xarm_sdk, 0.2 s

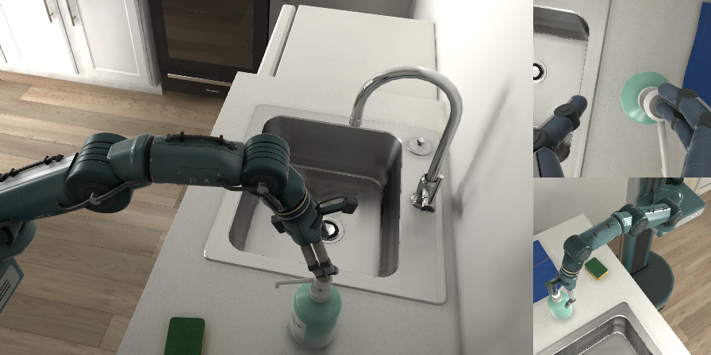R 238 -637 205, 10 -45 -89, -98 -21 0, 60, tips 0 -38 122, 10 37 123, -10 36 123. Camera -244 -619 885, 67 12 -73, 20 -98 3
arm.set_servo_cartesian([238.2, -636.9, 205.3, -180.0, -27.5, -77.6])
arm.set_gripper_position(478)
arm.move_thumb(0.0, -37.6, 122.1)
arm.move_index(9.7, 36.6, 123.0)
arm.move_middle(-9.7, 36.3, 123.3)

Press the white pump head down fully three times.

arm.set_servo_cartesian([239.0, -638.3, 189.8, -179.9, -27.4, -77.7])
arm.set_gripper_position(484)
arm.move_thumb(0.0, -38.1, 122.9)
arm.move_index(9.7, 36.9, 123.0)
arm.move_middle(-9.7, 36.0, 123.2)
